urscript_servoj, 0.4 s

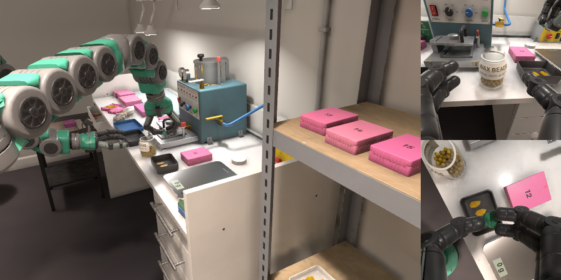R joints -11 25 -6 2 5 26 62, 852 101 127, 26 14 -96, 76 -64 11, 11, tips 0 -16 129, 12 12 130, -12 12 130. L joints 27 19 -4 29 133 27 -82, 783 272 81, 89 -43 -14, -44 -90 0, 86, tips 0 52 146, 12 -51 147, -12 -51 147. Camera 191 -751 542, 67 64 -39, 68 -73 -4
servoj([-0.1941, 0.4337, -0.1086, 0.0405, 0.0864, 0.4588, 1.0888]) # right
rq_move(233) # right
set_thumb([0.000, -0.016, 0.129]) # right
set_index([0.012, 0.012, 0.130]) # right
set_middle([-0.012, 0.012, 0.130]) # right
servoj([0.4743, 0.3352, -0.0746, 0.5053, 2.3268, 0.4692, -1.4358]) # left
rq_move(82) # left
set_thumb([0.000, 0.052, 0.146]) # left
set_index([0.012, -0.051, 0.147]) # left
set_middle([-0.012, -0.051, 0.147]) # left

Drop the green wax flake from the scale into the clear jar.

servoj([-0.2559, 0.4466, -0.1243, 0.0299, 0.0540, 0.4195, 1.2715]) # right
rq_move(255) # right
set_thumb([0.000, -0.013, 0.128]) # right
set_index([0.012, 0.010, 0.129]) # right
set_middle([-0.012, 0.010, 0.129]) # right
rq_move(81) # left
set_index([0.012, -0.052, 0.147]) # left
set_middle([-0.012, -0.052, 0.147]) # left
